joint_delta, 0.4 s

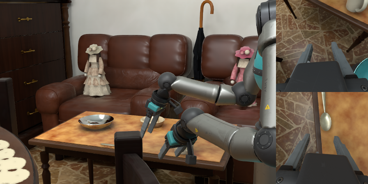R joints 19 7 -15 89 1 -83 24, 493 -161 536, 41 -8 -91, -16 -99 1, 58. L joints -9 38 -29 121 35 -46 -12, 330 59 552, 47 -54 -69, -75 -66 0, 45. Torso joints 23. Camera -9 1113 1007, 38 -90 -22, -93 -38 -3

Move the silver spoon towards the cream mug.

R623516506237604639355500 L500500500500501500500500
